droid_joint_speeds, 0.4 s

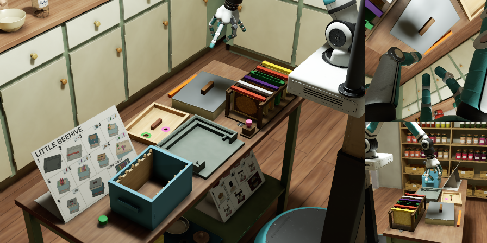R joints 8 28 109 7 29 -9, 626 -59 315, 26 3 -97, 96 -8 25, 37, tips 0 -27 146, 113 -37 129, 15 21 147, -15 21 147, -113 -37 129. Torso joints 856. Base. Camera -604 1850 1488, 49 -65 -58, -80 -60 0

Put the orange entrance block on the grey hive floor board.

[-0.16, 0.30, -0.30, -0.11, 0.03, -0.13, 0.84, 0.000, 0.009, -0.004, -0.002, 0.001, 0.004, -0.001, -0.002, -0.001, 0.001, -0.002, -0.001, 0.002, 0.001, 0.004, 0.000, 0.000, 0.000, 0.000]
